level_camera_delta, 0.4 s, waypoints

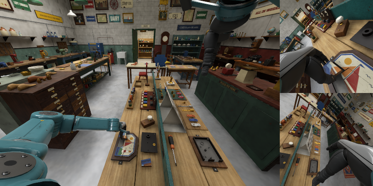R 209 74 313, 0 100 0, 55 0 84, 96, tips 15 -12 123, 21 106 124, 4 106 125. L -124 614 506, 0 100 0, -11 0 -99, 46, tips 15 -12 125, 21 -74 126, 4 -73 126. Base. Camera 663, 0 47 88, 100 0 0

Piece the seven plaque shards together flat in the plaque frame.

R500500500 L502501501504500500485t501486499i500509499m500506499 B500500500
